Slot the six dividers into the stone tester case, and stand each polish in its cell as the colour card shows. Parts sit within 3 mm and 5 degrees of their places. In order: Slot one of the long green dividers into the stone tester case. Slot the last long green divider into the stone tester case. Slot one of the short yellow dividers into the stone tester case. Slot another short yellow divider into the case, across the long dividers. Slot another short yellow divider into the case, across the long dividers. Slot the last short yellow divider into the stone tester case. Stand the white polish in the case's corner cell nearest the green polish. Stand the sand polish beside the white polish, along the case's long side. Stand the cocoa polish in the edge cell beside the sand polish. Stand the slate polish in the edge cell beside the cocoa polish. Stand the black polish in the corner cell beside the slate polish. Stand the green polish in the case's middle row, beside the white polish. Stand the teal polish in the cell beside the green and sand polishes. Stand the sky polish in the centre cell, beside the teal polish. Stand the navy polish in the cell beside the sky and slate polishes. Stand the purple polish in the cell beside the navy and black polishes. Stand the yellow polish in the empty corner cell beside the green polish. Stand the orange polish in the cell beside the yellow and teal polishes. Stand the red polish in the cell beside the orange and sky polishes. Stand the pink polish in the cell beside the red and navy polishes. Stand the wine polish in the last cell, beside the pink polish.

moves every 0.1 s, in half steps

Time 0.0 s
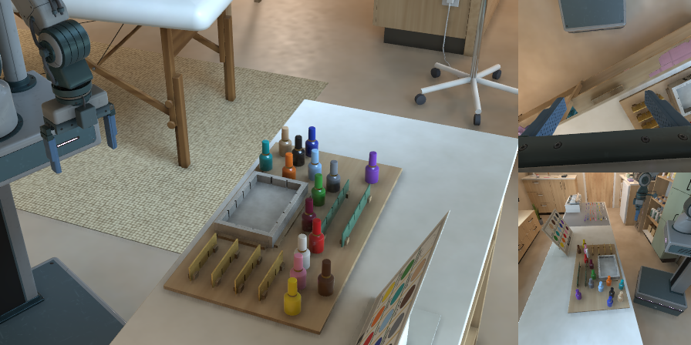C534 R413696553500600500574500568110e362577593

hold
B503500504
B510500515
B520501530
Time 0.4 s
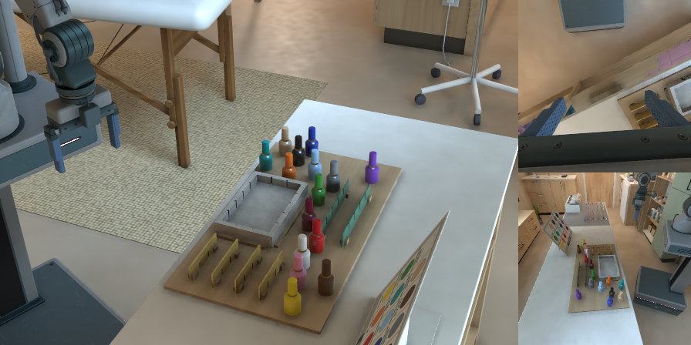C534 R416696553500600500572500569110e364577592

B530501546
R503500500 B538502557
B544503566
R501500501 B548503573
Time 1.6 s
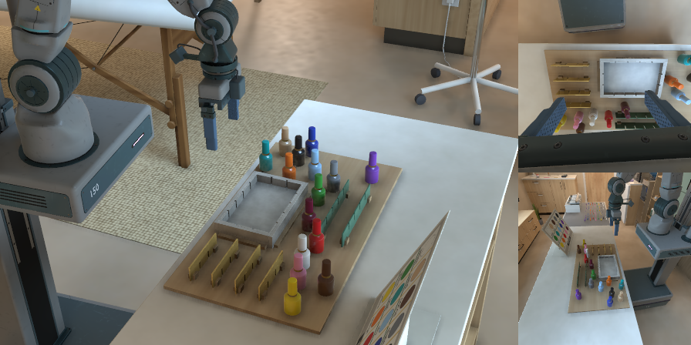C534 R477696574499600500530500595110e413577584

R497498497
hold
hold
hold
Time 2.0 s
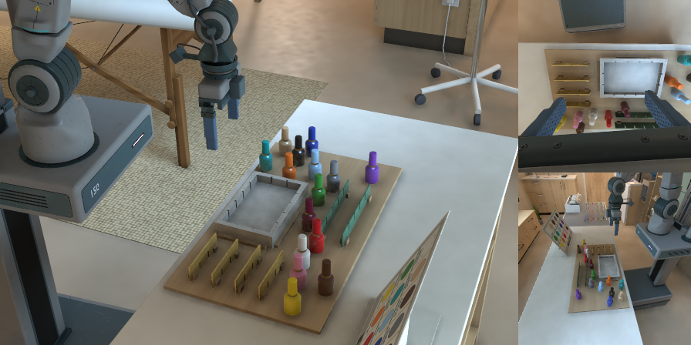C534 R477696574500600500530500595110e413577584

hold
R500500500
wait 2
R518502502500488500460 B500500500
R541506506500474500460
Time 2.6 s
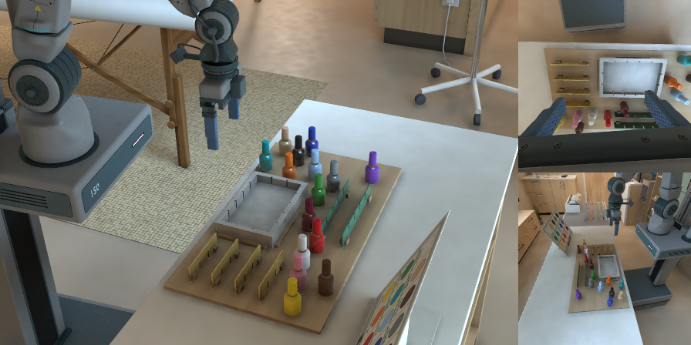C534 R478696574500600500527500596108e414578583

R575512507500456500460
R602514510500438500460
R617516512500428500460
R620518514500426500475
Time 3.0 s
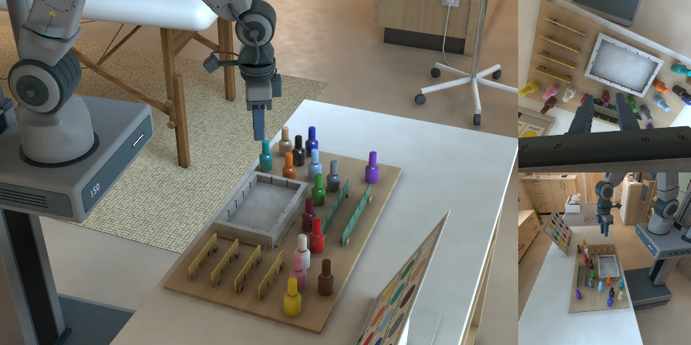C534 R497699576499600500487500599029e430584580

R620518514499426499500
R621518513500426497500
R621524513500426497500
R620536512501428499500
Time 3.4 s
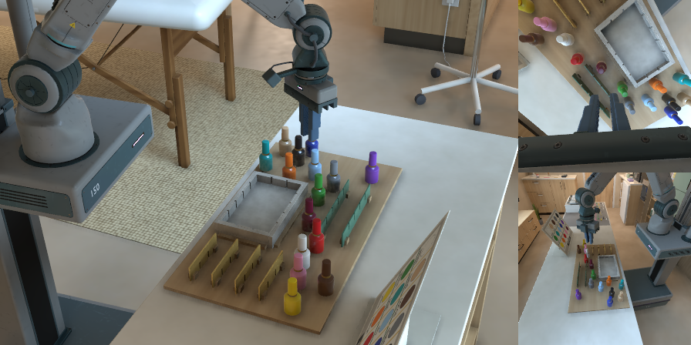C534 R523703579499600500437500578014e449596576

R607564513500434500500
R590592509499446499500
R565614508500460497500
R544624506500472497500
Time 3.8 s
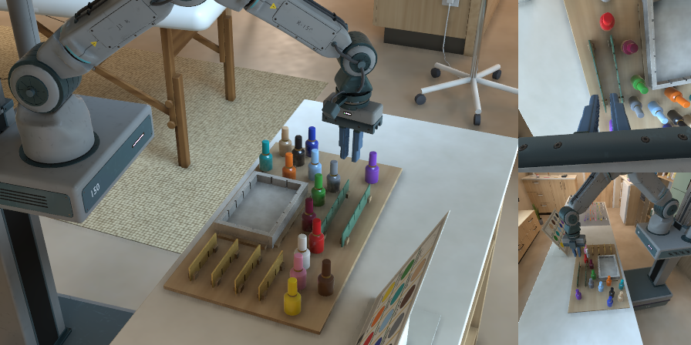C534 R542721582499600500412499547014e467616573

R524620502500484497500
R513608502499492499500
R506580500
R503550500
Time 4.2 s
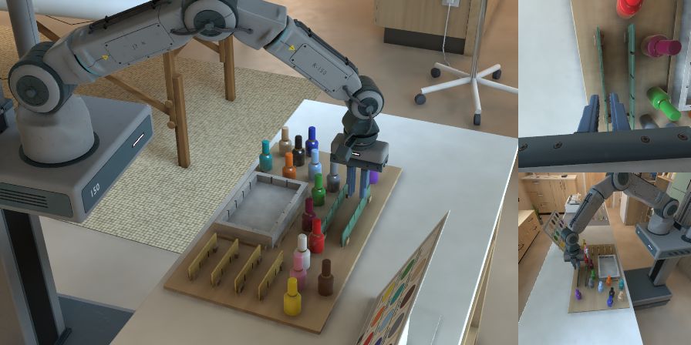C534 R545743582499600500408499540014e476631573

R501522499500500497500
hold
hold
hold
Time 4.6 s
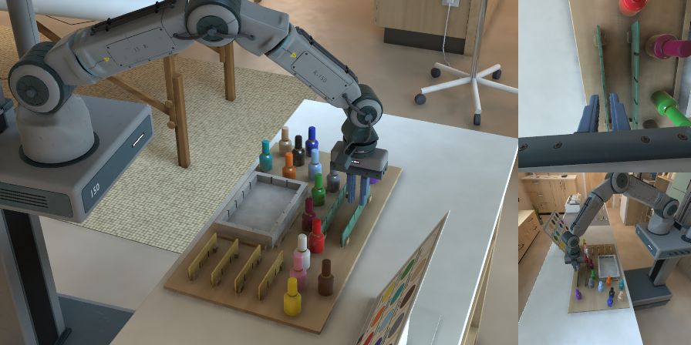C534 R545746582500600500408500539014e477632573

R501508504
R503520509
R501532507
R500536503
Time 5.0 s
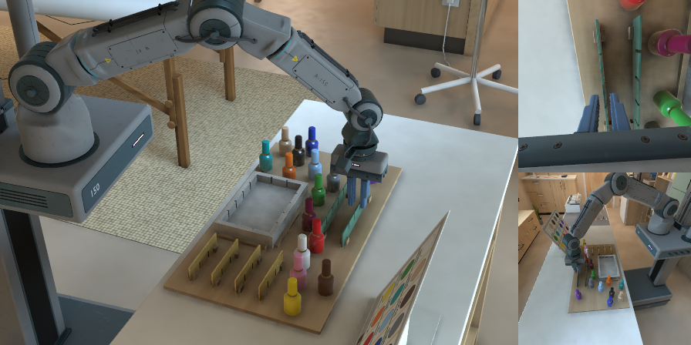C534 R546749583500600500408500540014e478635574

R500534500
R500528500
R500520500
R500510500500500500485
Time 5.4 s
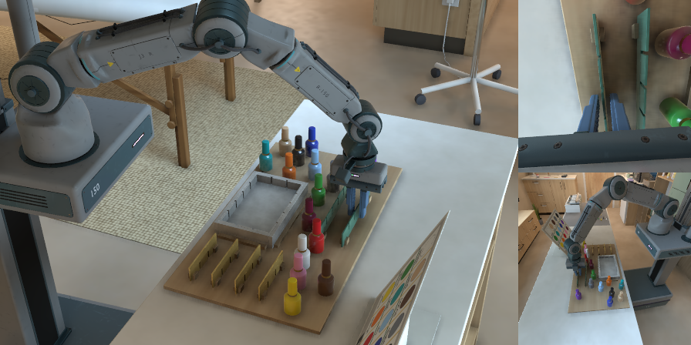C534 R546755583500600500408500540014e480639574

R500504500
hold
hold
R500498500
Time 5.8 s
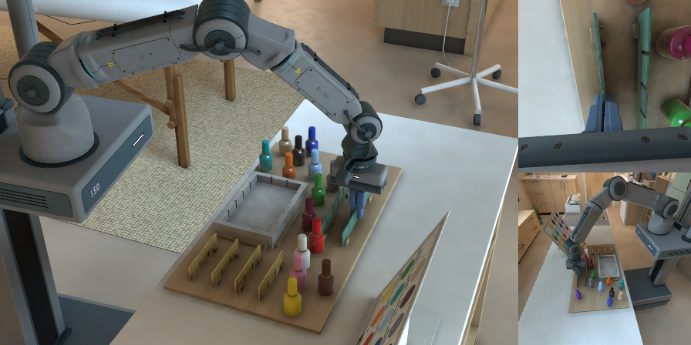C534 R546756583500600500408500540002e480640574

R499484499
R497460500
R489424502
R476398503
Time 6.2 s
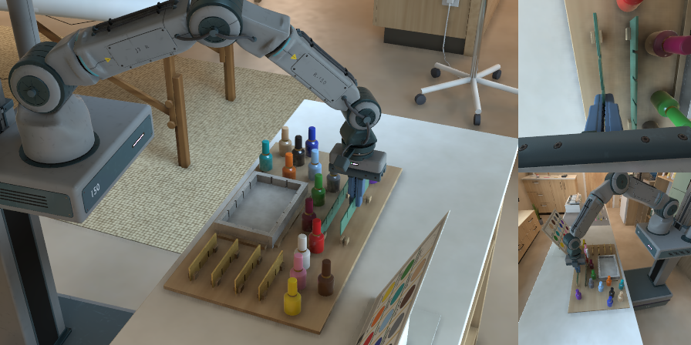C534 R544745584501600500408501540002e477633574

R449394507
R422412510
R396450514
R379488517
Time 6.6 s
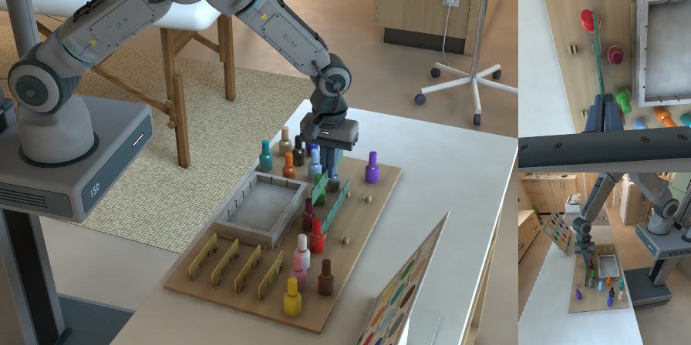C534 R527730586501600500408501540002e465612574

R373518516
R378534515
R395552513
R420564511
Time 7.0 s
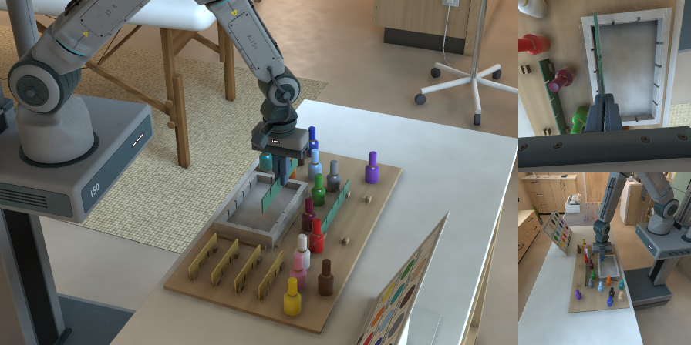C534 R503738589500600500408500540002e458604577

R454558507
R481540504
R494520500
hold
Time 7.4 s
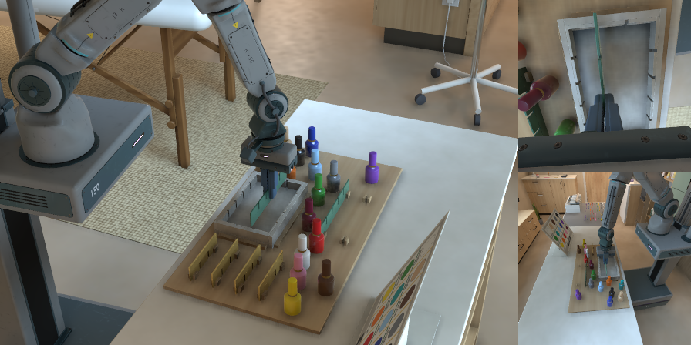C534 R499746589500600500408500540002e462608579

R500500500
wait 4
R503502500
R504504502
R504504502
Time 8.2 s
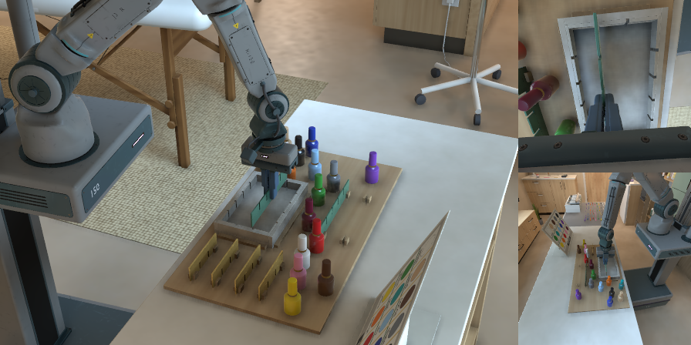C534 R499746589500600500408500540002e462608579

R501504501
R500510500
R500516500
R500522500
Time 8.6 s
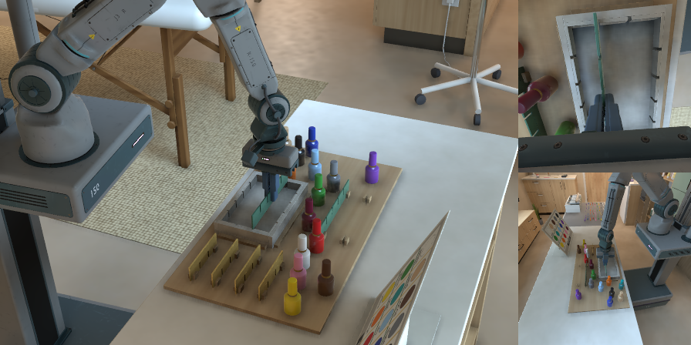C534 R499748590500600500408500539002e464610579

R500522500
R500522500
R500516500
R500508500
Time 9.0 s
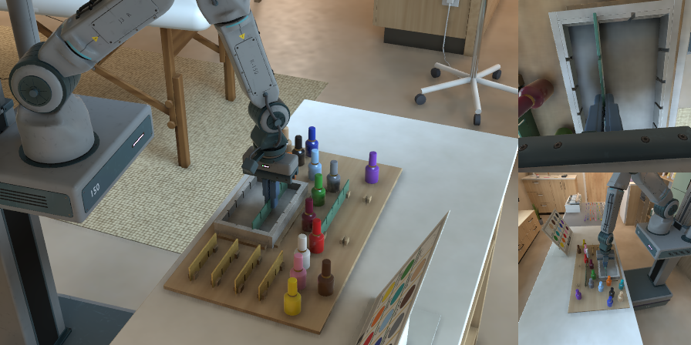C534 R499753590500600500408500540002e466613580

hold
hold
R500502500500500500512
hold
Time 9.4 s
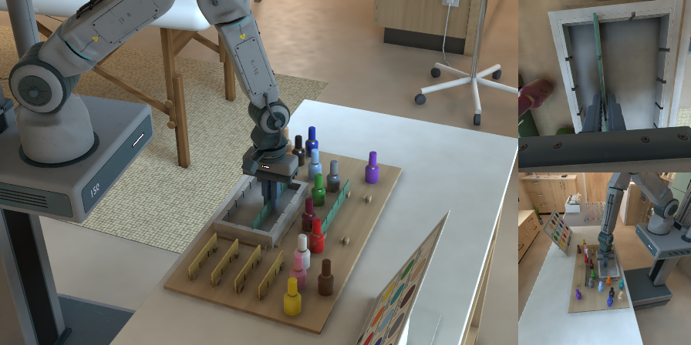C534 R499753590500600500408500539014e466613580

hold
hold
R500492500
R500476500
R501454499
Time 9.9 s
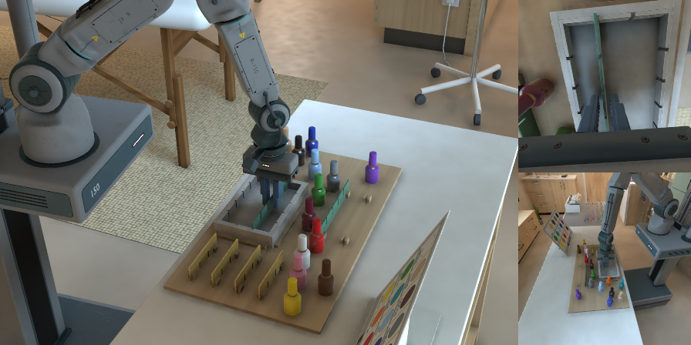C534 R499751590500600500408500540014e465612580

R504434499
R524440500
R557466497
R589492496
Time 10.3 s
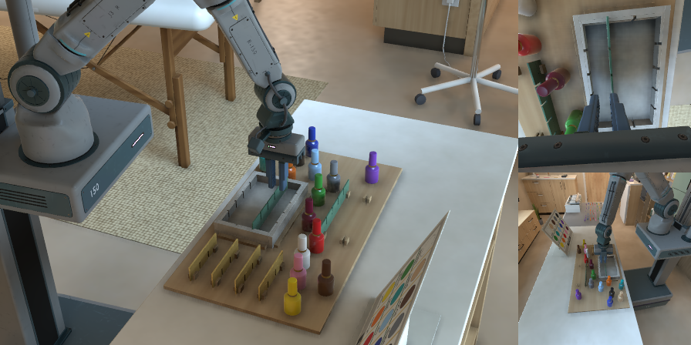C534 R505740589500600500408501539014e461606578

R611506496501502501500
R612514494
R602520493
R578522496
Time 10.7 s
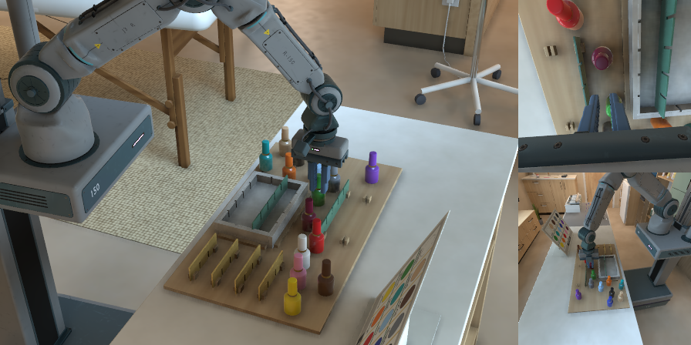C534 R528743588499600500408499540014e470619575

R547522498
R521516499
hold
hold
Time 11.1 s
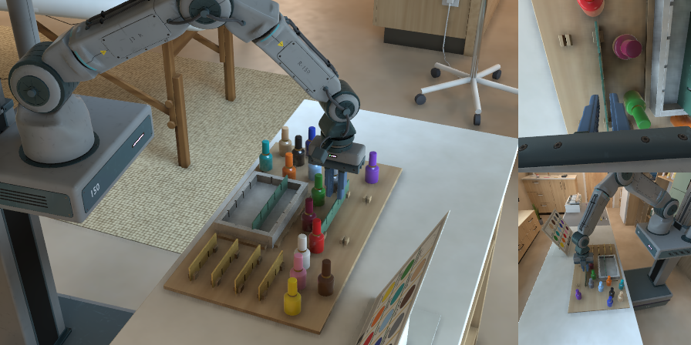C534 R534746588499600500408499540014e473625575

hold
R500500500
R500502500
R499508496
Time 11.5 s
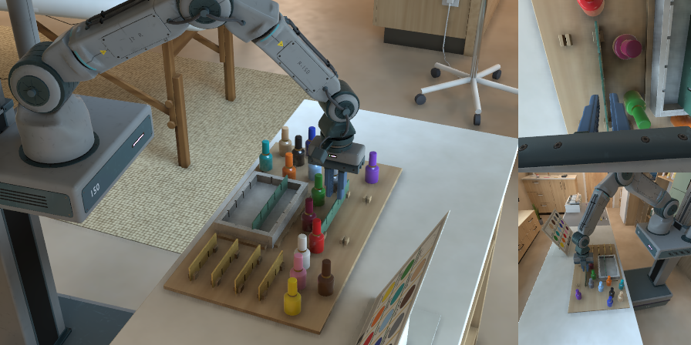C534 R534746588500600500408500540014e473625575

R497514491
R499524493
R499532499
R500532500
